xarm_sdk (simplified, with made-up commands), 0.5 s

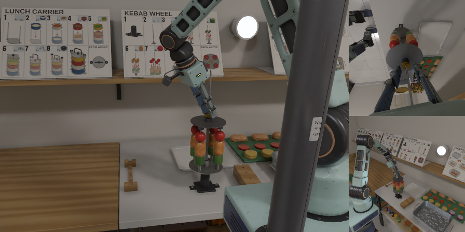R 491 81 308, 13 -47 -88, 97 26 0, 39. Base. Camera -401 375 603, 93 -18 -32, -19 -98 1
arm.set_servo_cartesian([490.6, 81.2, 308.4, 179.9, 28.9, 105.0])
arm.set_gripper_position(243)
base.move(0.0, 0.0, 0.0)

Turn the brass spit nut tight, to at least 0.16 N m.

arm.set_servo_cartesian([488.7, 80.4, 308.4, 179.8, 28.6, 160.7])
